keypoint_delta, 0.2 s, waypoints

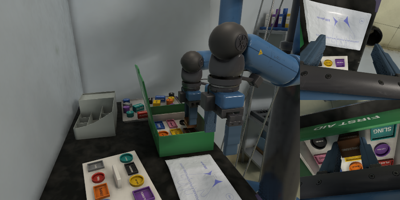R 140 367 747, 0 100 0, 15 0 -99, 39. L 153 272 445, -1 100 -1, 15 -1 -99, 94. Base. Camera 432, -2 35 94, 100 5 0

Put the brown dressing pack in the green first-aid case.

R499512501501500495499501504 L500500500 B500500500
